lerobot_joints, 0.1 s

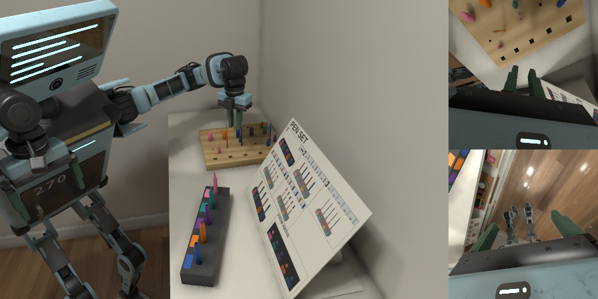R joints 150 34 -80 121 -56 99 -89, 347 -115 1065, 0 0 -100, 0 -100 0, 110. L joints 140 90 -85 112 -81 110 -62, 378 500 979, 0 -1 -100, 100 9 0, 22. Torso joints 333. Base. Camera 952 -259 1489, -54 65 -54, 79 62 -4
{"right_j1.pos": 150.5, "right_j2.pos": 34.5, "right_j3.pos": -79.9, "right_j4.pos": 121.0, "right_j5.pos": -56.0, "right_j6.pos": 99.0, "right_j7.pos": -88.5, "right_grip.pos": 100, "left_j1.pos": 139.5, "left_j2.pos": 90.2, "left_j3.pos": -85.5, "left_j4.pos": 111.6, "left_j5.pos": -81.2, "left_j6.pos": 110.4, "left_j7.pos": -61.8, "left_grip.pos": 20, "t1.pos": 333.1, "forward.pos": 0.0, "left.pos": 0.0, "turn_left.pos": 0.0}

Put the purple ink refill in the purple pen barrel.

{"right_j1.pos": 150.5, "right_j2.pos": 34.5, "right_j3.pos": -79.9, "right_j4.pos": 121.0, "right_j5.pos": -56.0, "right_j6.pos": 99.1, "right_j7.pos": -88.5, "right_grip.pos": 100, "left_j1.pos": 138.5, "left_j2.pos": 94.7, "left_j3.pos": -83.8, "left_j4.pos": 107.6, "left_j5.pos": -84.0, "left_j6.pos": 112.1, "left_j7.pos": -70.7, "left_grip.pos": 20, "t1.pos": 333.1, "forward.pos": 0.0, "left.pos": 0.0, "turn_left.pos": 0.0}
